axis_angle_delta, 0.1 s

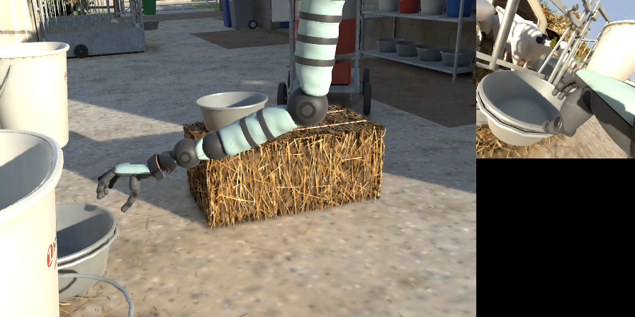R 524 132 505, 46 24 -85, 87 6 48, 54, tips 15 12 124, 24 81 125, 5 81 125, -14 81 122, -36 83 110. Base. Camera -170 1169 1037, 30 -89 -34, -95 -30 -4

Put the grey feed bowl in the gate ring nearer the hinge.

position: 0.4 -1.4 0.5; rotation: 0.46 0.27 -0.84 9.5; gripper: 5.6; thumb: 0.0 0.0 0.0; index: 0.0 0.1 0.0; middle: 0.0 0.1 0.0; ring: 0.0 0.1 0.0; little: 0.0 0.1 0.0
base: 0.0 0.0 0.0
